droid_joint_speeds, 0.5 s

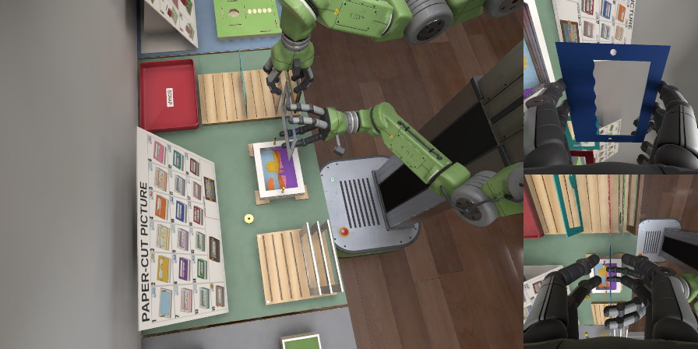R joints -8 -27 88 53 117 152 -56, 458 -147 232, 0 0 -100, -100 -1 0, 31, tips 18 -23 146, 18 23 147, -18 23 146, -18 -23 147. L joints -63 -9 1 88 63 75 81, 460 -55 167, 100 0 1, -1 1 100, 125, tips 18 72 147, 18 -69 147, -18 -69 148, -18 72 147. Torso joints 804. Base. Camera 621 342 941, -9 -34 -94, -99 13 5

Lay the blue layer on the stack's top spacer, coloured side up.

[0.40, 0.35, -0.29, -0.16, 0.20, -0.24, -0.21, 0.94, 0.000, 0.023, -0.005, 0.000, -0.035, -0.010, 0.000, -0.032, -0.008, 0.000, 0.036, -0.010, 0.16, -0.28, 0.24, 0.45, 0.92, -0.13, -0.77, 0.13, 0.000, 0.000, 0.000, 0.000, 0.000, 0.000, 0.000, 0.000, 0.000, 0.000, 0.000, 0.000, 0.000, 0.000, 0.000, 0.000]
